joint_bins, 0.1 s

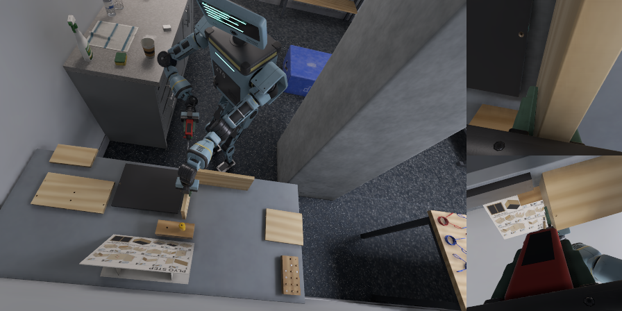R joints 66 28 -108 107 -58 -41 -65, 399 63 899, 61 79 -11, -79 61 4, 42. L joints 69 -4 37 49 144 88 21, 626 386 874, 12 13 -99, -72 70 0, 18. Torso joints 494. Base. Camera 824 739 2058, -41 -29 -87, -77 62 15

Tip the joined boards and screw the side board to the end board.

121 115 129 121 125 115 122 74 128 128 128 128 128 128 128 0 128 128 128 128
